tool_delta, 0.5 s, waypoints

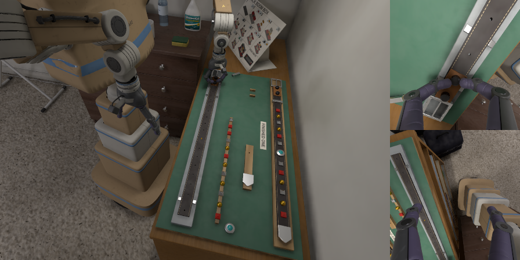R -162 543 489, 1 100 1, -89 0 46, 126, tips 0 -74 146, 0 74 147. L 135 716 937, 0 100 0, -94 0 -33, 13, tips 0 16 130, 0 -14 131. Base. Camera 757, 3 76 65, 100 -4 0

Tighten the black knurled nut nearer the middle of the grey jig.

R500500500 L500500501500500386512t500505500i500493500 B500500500
